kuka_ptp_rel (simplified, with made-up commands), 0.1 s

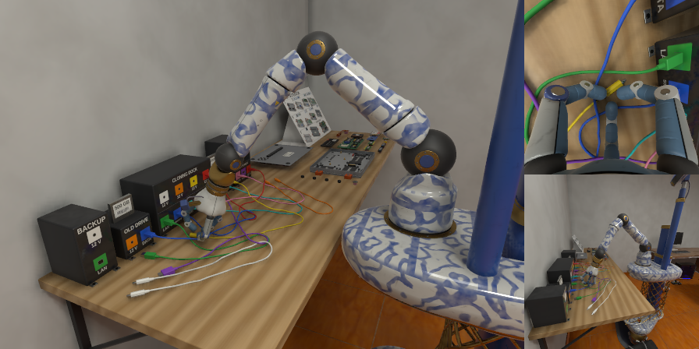R joints -1 43 19 104 127 -14 -72, 609 157 12, 42 11 -90, 64 -74 21, 18, tips 0 -17 133, 14 9 133, -15 9 133. Torso joints 496. Base. Camera 42 841 494, 43 -83 -34, -89 -45 -4

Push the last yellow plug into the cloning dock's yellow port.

GRIP(17.2)
